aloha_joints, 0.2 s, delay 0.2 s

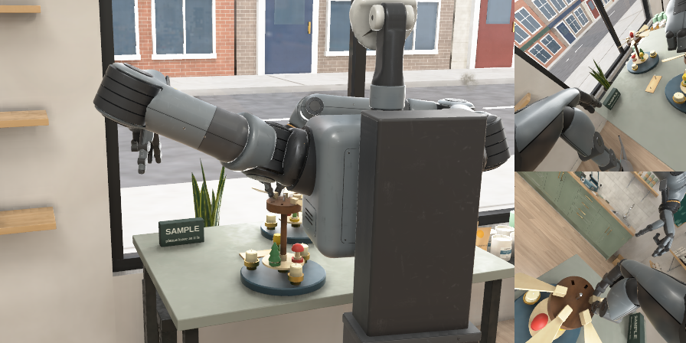R joints 83 38 -68 104 108 -59 -30, 459 131 229, 2 3 -100, -30 95 3, 0, tips 17 34 123, 24 56 125, 6 45 64, -14 43 56. L joints 69 130 -68 125 118 -47 -4, 457 439 312, 0 -1 -100, -96 27 0, 96, tips 17 10 123, 29 -103 124, 6 -103 124, -13 -40 66. Torso joints 675. Base. Camera -1096 447 670, 96 -17 -24, -17 -98 1
[1.209, 2.276, -1.183, 2.189, 2.060, -0.821, -0.075, 1.00, 0.017, 0.010, 0.123, 0.029, -0.103, 0.124, 0.006, -0.103, 0.124, -0.013, -0.040, 0.066, 1.453, 0.659, -1.183, 1.812, 1.882, -1.024, -0.528, 0.00, 0.017, 0.034, 0.123, 0.024, 0.056, 0.125, 0.006, 0.045, 0.064, -0.014, 0.043, 0.056, 0.675, 0.000, 0.000, 0.000]

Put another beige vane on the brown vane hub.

[1.209, 2.276, -1.183, 2.189, 2.060, -0.821, -0.076, 1.00, 0.017, 0.010, 0.123, 0.029, -0.103, 0.124, 0.006, -0.103, 0.124, -0.013, -0.041, 0.065, 1.446, 0.659, -1.188, 1.815, 1.876, -1.018, -0.529, 0.00, 0.019, 0.042, 0.121, 0.023, 0.047, 0.122, 0.006, 0.045, 0.064, -0.013, 0.043, 0.056, 0.675, 0.000, 0.000, 0.000]
